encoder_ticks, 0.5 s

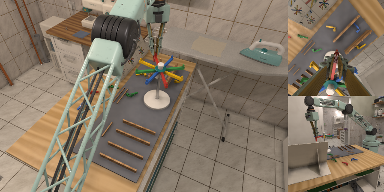R joints 4 56 35 -5 97 -30, 1017 -95 1115, -14 -8 -99, 44 -90 1, 14. Torso joints 60. Base. Camera 70 -247 1726, 68 15 -72, 24 -97 3
2090,2688,2442,1988,3149,1710,14,60,0,0,2048

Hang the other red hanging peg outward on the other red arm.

2090,2688,2445,1988,3147,1710,27,60,0,0,2048
